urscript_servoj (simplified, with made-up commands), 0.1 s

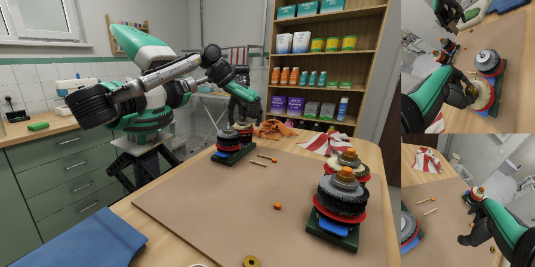R joints 114 48 -81 97 84 -76 38, 569 -133 229, -2 8 -100, 97 26 0, 41, tips 15 8 125, 15 85 126, 7 43 74, -10 41 66, -21 39 60. L joints 127 58 -104 112 110 -58 -4, 483 120 169, 0 0 -100, -56 83 0, 15, tips 16 -26 124, 15 -70 125, 7 -43 73, -10 -40 65, -22 -39 59. Torso joints 217. Base. Camera 734 -709 413, -46 82 -35, 88 48 -3
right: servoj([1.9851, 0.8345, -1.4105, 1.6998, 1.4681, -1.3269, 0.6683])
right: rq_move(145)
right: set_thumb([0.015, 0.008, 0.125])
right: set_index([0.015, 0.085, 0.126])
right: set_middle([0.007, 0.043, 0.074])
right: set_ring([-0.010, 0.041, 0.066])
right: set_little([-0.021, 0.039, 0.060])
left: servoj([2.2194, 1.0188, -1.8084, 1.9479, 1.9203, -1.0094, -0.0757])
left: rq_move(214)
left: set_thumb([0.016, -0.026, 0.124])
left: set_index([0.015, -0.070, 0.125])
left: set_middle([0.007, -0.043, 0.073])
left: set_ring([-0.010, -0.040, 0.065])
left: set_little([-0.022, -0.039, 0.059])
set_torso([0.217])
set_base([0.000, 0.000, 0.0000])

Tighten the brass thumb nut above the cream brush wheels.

right: servoj([1.9856, 0.8363, -1.4100, 1.7027, 1.4683, -1.3273, 0.6693])
right: set_index([0.015, 0.084, 0.126])
left: servoj([2.1583, 1.0024, -1.7533, 1.8795, 2.0411, -1.0586, -0.3207])
left: rq_move(254)
left: set_thumb([0.017, -0.052, 0.115])
left: set_index([0.019, -0.042, 0.116])
left: set_middle([0.007, -0.043, 0.071])
left: set_ring([-0.010, -0.040, 0.062])
left: set_little([-0.021, -0.040, 0.056])
set_base([0.000, 0.000, -0.0001])
